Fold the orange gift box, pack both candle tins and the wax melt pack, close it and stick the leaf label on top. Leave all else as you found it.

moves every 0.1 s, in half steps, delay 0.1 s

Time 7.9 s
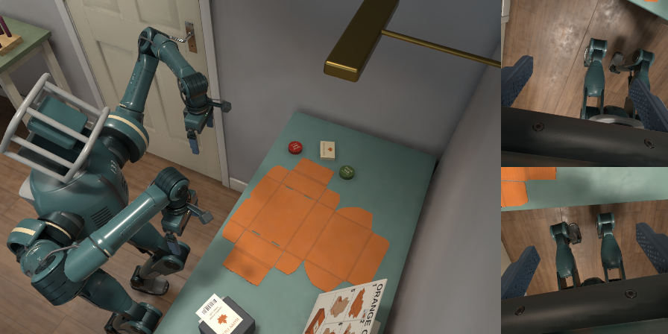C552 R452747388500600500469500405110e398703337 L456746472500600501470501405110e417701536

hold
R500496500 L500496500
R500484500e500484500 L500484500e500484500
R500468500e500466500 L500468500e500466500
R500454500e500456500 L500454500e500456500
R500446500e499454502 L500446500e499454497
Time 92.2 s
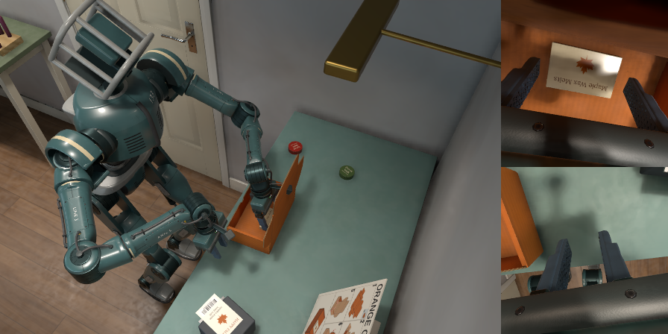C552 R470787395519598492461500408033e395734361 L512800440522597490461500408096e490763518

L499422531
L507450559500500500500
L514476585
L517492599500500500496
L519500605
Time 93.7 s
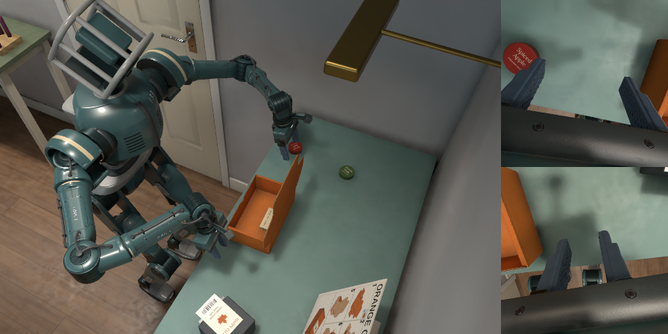C552 R470787395519598492461500408033e395734361 L537789499523597490461500408085e489753568

L606498480500500496500
L604506486497500491500
L603518495494502484500
L599532504492504478500
L595546504490506475500
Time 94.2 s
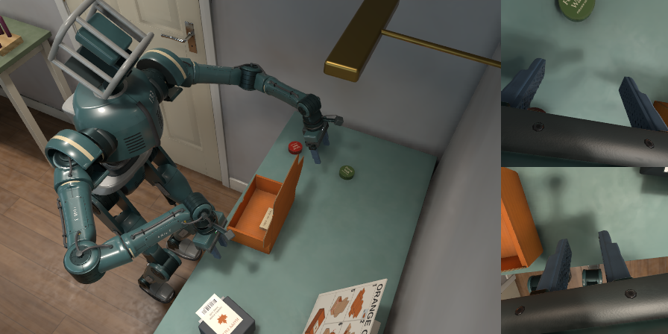C552 R470787395519598492461500408033e395734361 L567794498534593484459500409085e493754555

L591556492489506476500
L582554479490506479500
L551534480494504487500
hold
hold
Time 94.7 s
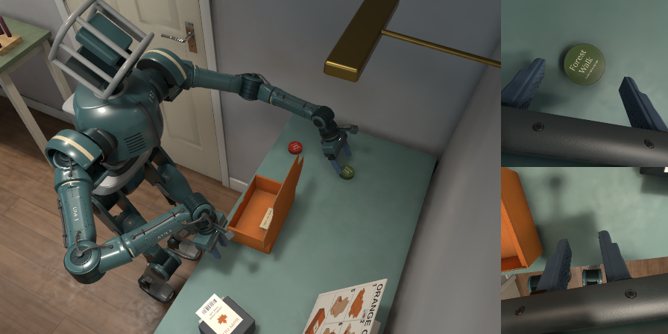C552 R470787395519598492461500408033e395734361 L581803495544587478455500410085e494757547

L500500500
hold
L502504497
L509526494
L518548490
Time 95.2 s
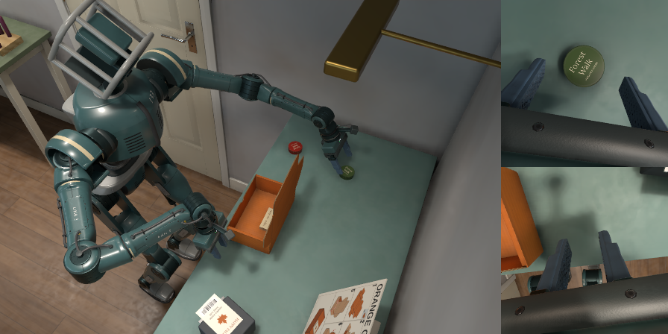C552 R470787395519598492461500408033e395734361 L582805495544587478456500410085e494758546

L518554490
L514542493
L507524497
hold
hold
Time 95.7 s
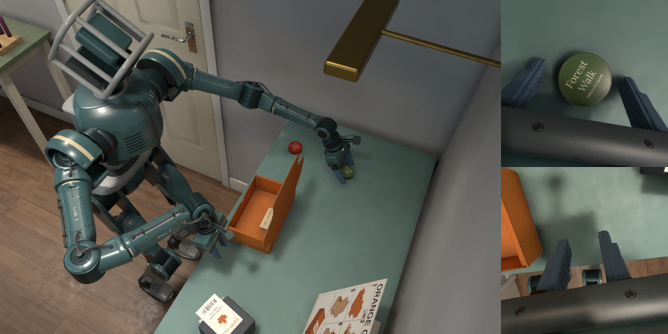C552 R470787395519598492461500408033e395734361 L585814493544587478456500410085e494759538

L500500500500500500494
hold
L500500500500500500494
hold
L500500500500500500494
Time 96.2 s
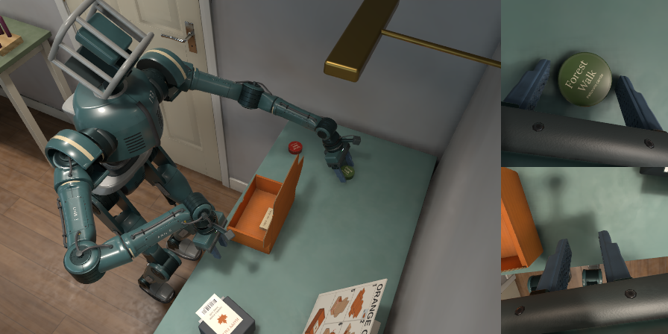C552 R470787395519598492461500408033e395734361 L585814493544587478456500410075e494759538

hold
L500500500500500500494
hold
L500500500500500500494
hold
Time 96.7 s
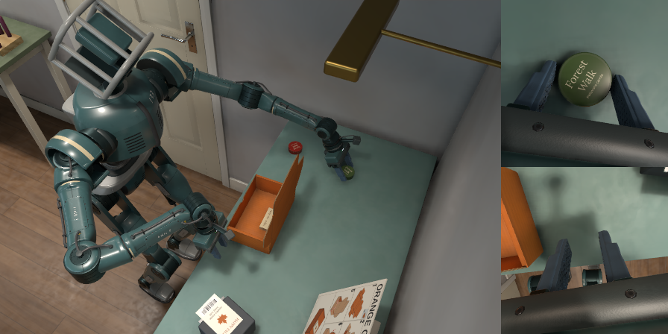C552 R470787395519598492461500408033e395734361 L585814493544587478456500410057e494759538

L500500500500500500494
hold
L499492502
L493456503e504484527
L484420506502500501494e507474545
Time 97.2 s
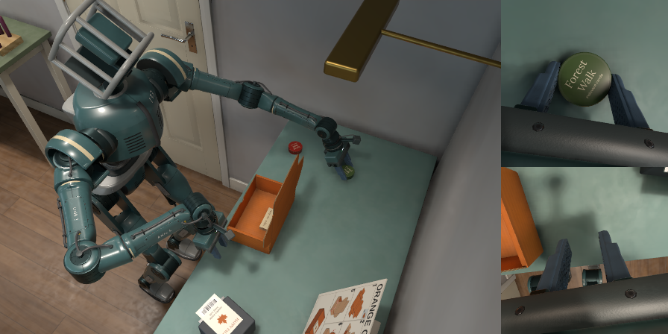C552 R470787395519598492461500408033e395734361 L584811493544587478456500410055e494758541

L455416519503498507500e497480567
L423436527506496513500e490488575
L407446519509494520500e492486557
L402450504511494524500e498482532
L399460495511494524500
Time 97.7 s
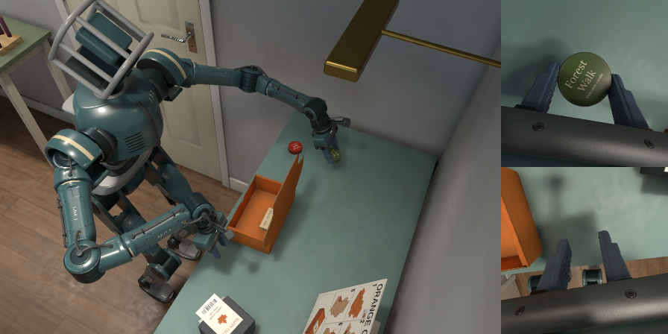C552 R470787395519598492461500408033e395734361 L565792497534593485459500409055e493753556

L396472495509496520500
L391486506506498513500
L388498516502498508500
L388504519
L393504512500500504500
